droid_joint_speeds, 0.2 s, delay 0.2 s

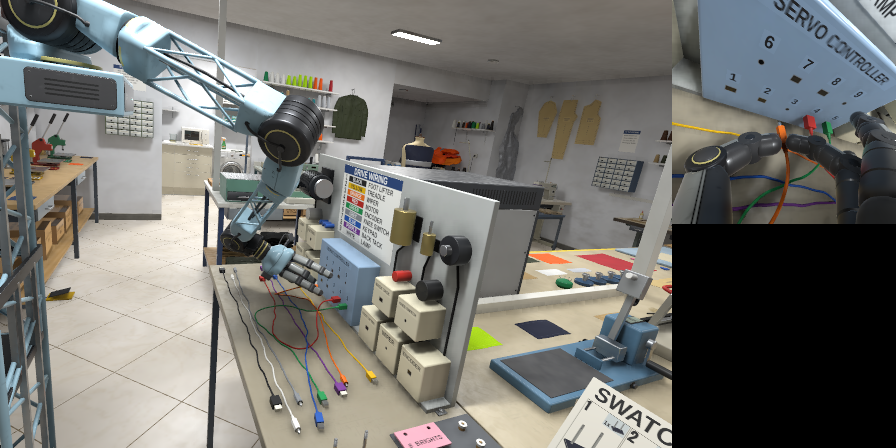R joints 27 106 37 106 4 -89 18, 678 56 84, 80 -28 -52, -2 -89 46, 4, tips 0 -15 158, 30 95 176, 0 12 163, -30 95 176. Torso joints 948. Base. Camera 230 -982 565, 43 87 -24, 90 -41 11

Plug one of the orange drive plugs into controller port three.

[0.00, -0.02, -0.01, -0.09, -0.02, 0.12, 0.00, 1.00, 0.000, 0.000, 0.000, 0.000, 0.000, 0.000, 0.000, -0.007, -0.010, 0.000, 0.000, 0.000, 0.000, 0.000, 0.000, 0.00]
